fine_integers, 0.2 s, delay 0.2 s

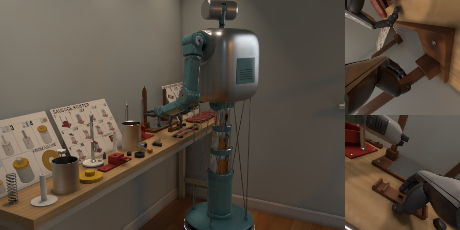R 348 82 818, -9 27 -96, 94 34 0, 44, tips 15 17 125, 21 76 126, 4 75 125. L 456 251 916, 90 40 -17, -40 92 2, 16, tips 16 -31 124, 22 -62 125, 5 -62 125. Base. Camera -1371 1664 1376, 73 -66 -20, -67 -74 0
34760,8162,81805,-16682,-23654,-2513,4367,1496,1685,12472,2058,7575,12571,416,7530,12527,45606,25124,91574,-3450,17155,3137,1642,1615,-3061,12371,2165,-6186,12482,462,-6221,12496,0,0,0

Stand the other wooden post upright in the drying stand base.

34777,8080,81689,-16697,-23642,-2477,4488,1503,1692,12475,2054,7509,12568,296,7829,12541,45655,25070,89700,-3449,17156,3138,193,1737,-5261,11572,2056,-4739,11961,418,-5405,12189,-11,9,1
